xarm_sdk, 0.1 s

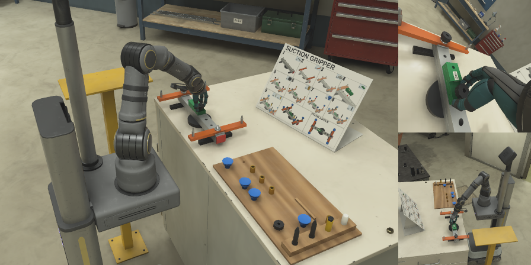R 426 283 978, -1 -1 -100, 79 62 -1, 36, tips 13 15 105, 20 64 105, 5 64 105. Base. Camera -215 -1050 1885, 35 74 -57, 90 -43 1
arm.set_servo_cartesian([426.1, 283.2, 978.3, -179.2, 0.3, 128.2])
arm.set_gripper_position(375)
arm.move_thumb(13.1, 15.5, 104.6)
arm.move_index(19.9, 63.6, 105.0)
arm.move_middle(5.0, 63.7, 105.0)
base.move(0.0, 0.0, 0.0)

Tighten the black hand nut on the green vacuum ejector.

arm.set_servo_cartesian([426.9, 284.3, 981.9, -179.6, 0.0, 154.8])
arm.move_thumb(13.3, 15.0, 104.6)
arm.move_index(19.9, 63.2, 105.0)
base.move(-0.1, 0.0, 0.0)
